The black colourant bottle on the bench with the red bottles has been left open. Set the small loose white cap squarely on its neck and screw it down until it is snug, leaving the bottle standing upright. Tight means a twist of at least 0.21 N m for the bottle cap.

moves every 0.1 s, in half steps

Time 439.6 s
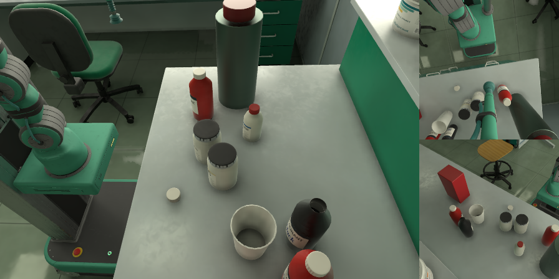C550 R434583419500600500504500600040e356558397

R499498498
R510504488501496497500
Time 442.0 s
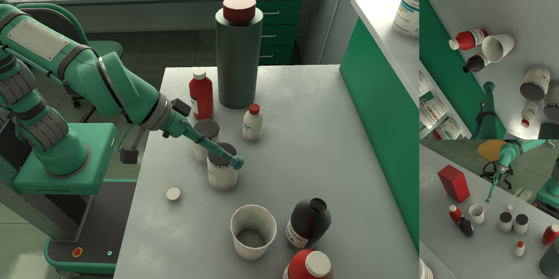C550 R511625330570571498433566533040e374563384

R570540431476480479500
R573542436476480479500
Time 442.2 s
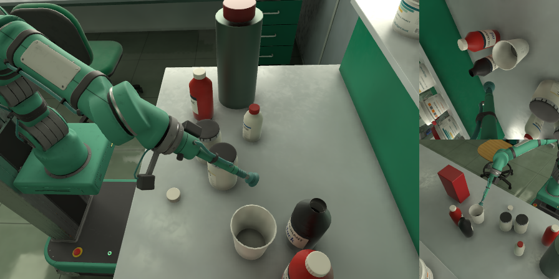C550 R518630323575566498436573522040e381566379

R575542440477482480500
R566540453482488487500
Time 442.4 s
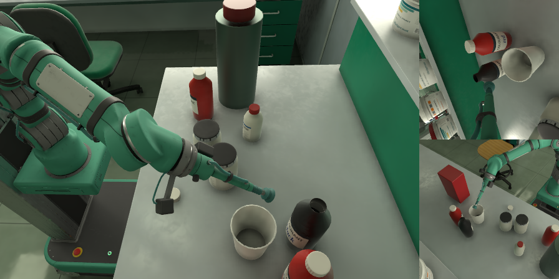C550 R526635316579562498439578512040e387570373

R554534473491496491500
R533518490
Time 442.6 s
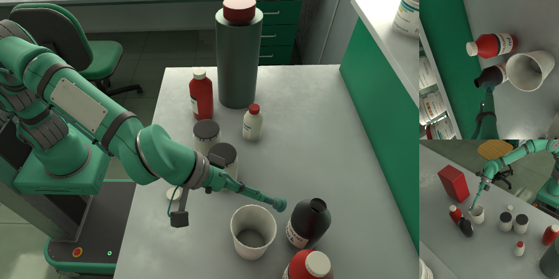C550 R532638313580560497440580510040e392573370

R513506498
hold
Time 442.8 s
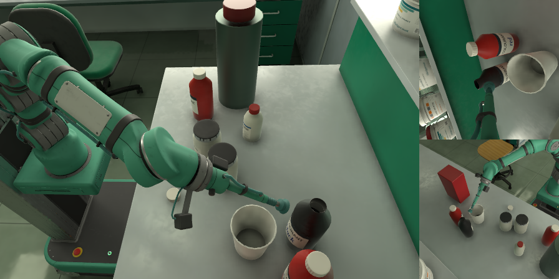C550 R532638313580560497441580510040e393574369

hold
R498498501500500500500
hold
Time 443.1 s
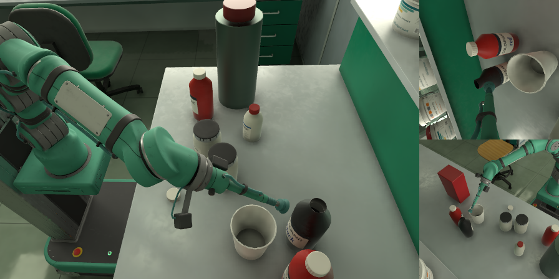C550 R532638313580560497441580510040e393574369

R503500501500500500460
R515510499
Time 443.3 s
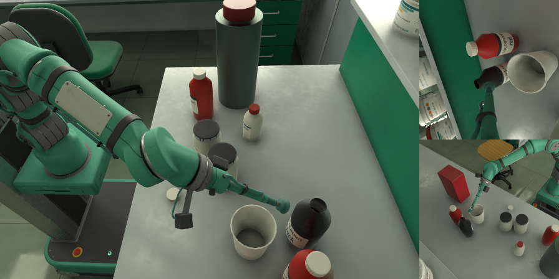C550 R533639313580560497441580510040e394574369

R528520497
R532526497
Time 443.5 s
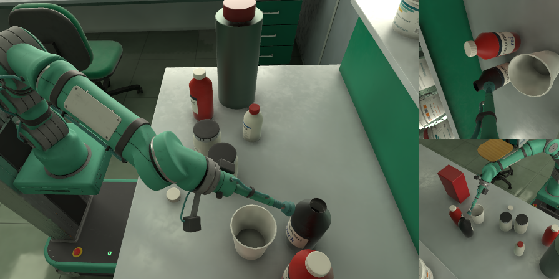C550 R537642313580560497441580510000e396576368

R530522498
R525518501
